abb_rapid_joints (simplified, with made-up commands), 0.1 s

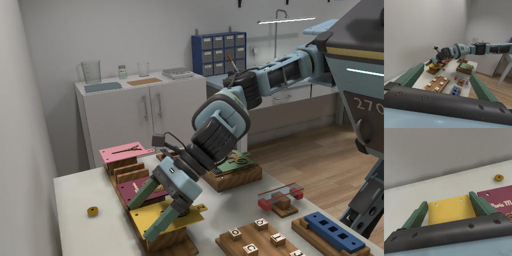R joints 109 2 -84 55 -149 59 66, 777 -12 75, 78 1 -62, 1 -100 0, 99. L joints 8 72 39 127 -41 45 -60, 433 292 285, 47 -87 -13, -88 -45 -17, 110. Torso joints 342. Base. Camera 890 516 451, -37 -86 -35, -91 42 -6
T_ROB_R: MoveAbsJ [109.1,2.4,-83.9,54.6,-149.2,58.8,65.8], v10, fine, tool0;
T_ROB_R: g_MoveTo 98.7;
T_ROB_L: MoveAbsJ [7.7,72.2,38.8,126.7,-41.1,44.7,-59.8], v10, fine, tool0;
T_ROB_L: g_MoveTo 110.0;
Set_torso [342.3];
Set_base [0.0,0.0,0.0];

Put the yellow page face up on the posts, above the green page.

T_ROB_R: MoveAbsJ [110.1,3.1,-83.4,56.3,-148.4,60.3,65.4], v80, fine, tool0;
T_ROB_R: g_MoveTo 88.7;
T_ROB_L: MoveAbsJ [7.7,72.1,38.9,126.8,-41.1,44.7,-59.8], v10, fine, tool0;
Set_base [-0.2,-0.2,0.0];
